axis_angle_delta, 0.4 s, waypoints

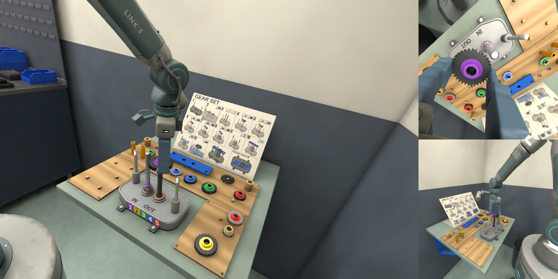R 391 -258 171, 10 3 -99, 96 27 10, 66. Base. Camera -104 -390 503, 89 0 -45, 8 -98 16

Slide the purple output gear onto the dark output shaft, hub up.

position: 0.0 -0.1 -5.8; rotation: 0.96 0.27 0.12 10.7; gripper: 5.5
